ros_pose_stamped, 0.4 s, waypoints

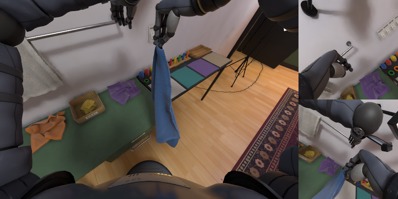R 476 -30 1317, 17 27 -95, 75 59 30, 0, tips 14 35 124, 21 50 126, 4 47 126, -13 47 122, -28 49 109. L 625 86 1318, 30 16 -94, -83 -44 -34, 0, tips 11 -62 115, 20 -43 122, 4 -71 125, -13 -71 122, -28 -73 109. Base. Head 0 52. Camera 125 0 1457, 62 0 -79, 0 -100 0
right_pose: {position: {x: 0.4757, y: -0.0298, z: 1.3174}, orientation: {x: 0.425, y: 0.890, z: 0.161, w: 0.021}}
right_gripper: {position: 0.0000}
right_thumb: {thumb_x: 0.0140, thumb_y: 0.0351, thumb_z: 0.1239}
right_index: {index_x: 0.0209, index_y: 0.0504, index_z: 0.1257}
right_middle: {middle_x: 0.0036, middle_y: 0.0474, middle_z: 0.1255}
right_ring: {ring_x: -0.0127, ring_y: 0.0471, ring_z: 0.1218}
right_little: {little_x: -0.0280, little_y: 0.0493, little_z: 0.1093}
left_pose: {position: {x: 0.6254, y: 0.0860, z: 1.3177}, orientation: {x: -0.843, y: 0.510, z: -0.089, w: 0.149}}
left_gripper: {position: 0.0000}
left_thumb: {thumb_x: 0.0108, thumb_y: -0.0623, thumb_z: 0.1148}
left_index: {index_x: 0.0205, index_y: -0.0434, index_z: 0.1223}
left_middle: {middle_x: 0.0038, middle_y: -0.0714, middle_z: 0.1255}
left_ring: {ring_x: -0.0126, ring_y: -0.0710, ring_z: 0.1215}
left_little: {little_x: -0.0276, little_y: -0.0730, little_z: 0.1094}
base: {forward: 0.0000, left: 0.0000, turn_left: 0.000}
head: {pan: -0.001, tilt: 0.907}

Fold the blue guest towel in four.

right_pose: {position: {x: 0.4759, y: -0.0298, z: 1.3177}, orientation: {x: 0.425, y: 0.890, z: 0.161, w: 0.021}}
right_thumb: {thumb_x: 0.0190, thumb_y: 0.0686, thumb_z: 0.1076}
right_index: {index_x: 0.0188, index_y: 0.0286, index_z: 0.1151}
right_middle: {middle_x: 0.0054, middle_y: 0.0378, middle_z: 0.1202}
right_ring: {ring_x: -0.0127, ring_y: 0.0477, ring_z: 0.1217}
right_little: {little_x: -0.0279, little_y: 0.0493, little_z: 0.1093}
left_pose: {position: {x: 0.6255, y: 0.0860, z: 1.3176}, orientation: {x: -0.843, y: 0.510, z: -0.089, w: 0.149}}
left_thumb: {thumb_x: 0.0194, thumb_y: -0.0756, thumb_z: 0.1053}
left_index: {index_x: 0.0192, index_y: -0.0319, index_z: 0.1164}
left_middle: {middle_x: 0.0038, middle_y: -0.0715, middle_z: 0.1255}
left_ring: {ring_x: -0.0125, ring_y: -0.0708, ring_z: 0.1216}
left_little: {little_x: -0.0277, little_y: -0.0736, little_z: 0.1094}
head: {pan: 0.001, tilt: 0.907}
